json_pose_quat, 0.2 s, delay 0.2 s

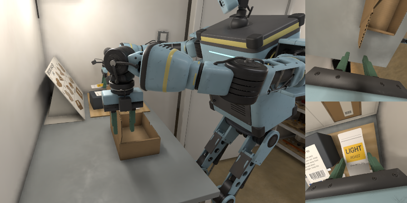R 542 -615 891, 20 -2 -98, -7 -100 0, 64. L 623 143 992, -3 1 -100, -100 7 3, 40. Base. Camera 770 657 1301, -39 -84 -38, -91 40 5
{"right": {"position": [0.542, -0.615, 0.891], "rotation": [0.005, 0.994, -0.037, 0.103], "gripper": 0.064}, "left": {"position": [0.623, 0.143, 0.992], "rotation": [0.009, 0.680, -0.733, -0.013], "gripper": 0.040}, "base": [0.000, 0.000, 0.000]}

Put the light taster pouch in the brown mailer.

{"right": {"position": [0.520, -0.522, 0.926], "rotation": [0.004, 0.994, -0.037, 0.101], "gripper": 0.061}}
